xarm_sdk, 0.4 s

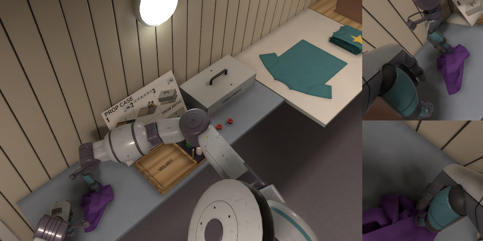R 814 32 834, -42 0 -91, 91 1 -42, 5, tips 22 44 154, 30 70 155, 6 69 155. L 657 215 988, -1 1 -100, -93 37 1, 46, tips 21 -25 153, 30 -91 155, 6 -91 155. Base. Camera -5 272 2230, 46 -44 -77, -68 -73 0
right.set_servo_cartesian([813.9, 32.1, 834.0, -155.3, 0.0, 90.5])
right.set_gripper_position(37)
right.move_thumb(21.7, 44.1, 153.5)
right.move_index(29.6, 69.9, 154.8)
right.move_middle(6.0, 69.3, 154.7)
left.set_servo_cartesian([657.4, 215.3, 987.8, 179.3, 0.2, -111.5])
left.set_gripper_position(329)
left.move_thumb(20.8, -24.9, 153.3)
left.move_index(30.1, -91.0, 154.6)
left.move_middle(5.9, -91.5, 154.5)
base.move(0.0, 0.0, 0.0)

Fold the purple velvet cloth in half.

right.set_gripper_position(0)
right.move_thumb(21.7, 52.2, 153.7)
right.move_index(29.7, 60.9, 154.6)
right.move_middle(6.0, 60.9, 154.8)
left.set_servo_cartesian([657.4, 215.3, 987.8, 179.3, 0.2, -111.6])
left.set_gripper_position(330)
left.move_thumb(21.0, -24.6, 153.3)
base.move(0.0, -0.1, 0.0)
